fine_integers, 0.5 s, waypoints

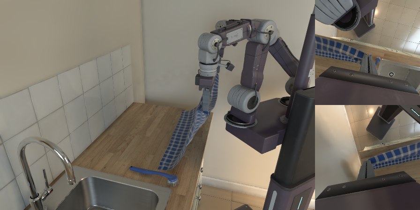R 449 10 333, 2 -1 -100, -71 70 -2, 2. L 62 396 335, 2 -4 -100, -70 71 -4, 3. Camera -604 945 744, 81 -40 -43, -45 -89 -1
44868,997,33302,-12041,28789,-229,168,6202,39573,33471,-11905,29051,-708,257

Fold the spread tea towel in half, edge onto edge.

43572,-144,41070,-11659,27871,-640,119,4984,38511,41186,-11937,29087,-926,402
